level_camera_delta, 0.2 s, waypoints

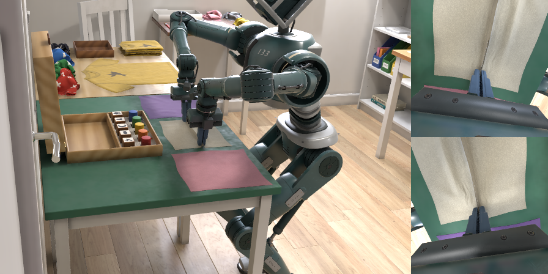R -27 750 1840, 5 98 -17, -96 0 -29, 3. L 32 750 1639, -6 99 16, 96 1 29, 3. Base. Camera 1525, 2 41 91, 100 -6 0

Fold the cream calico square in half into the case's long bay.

R499482500501500500498 L500481500500500499499
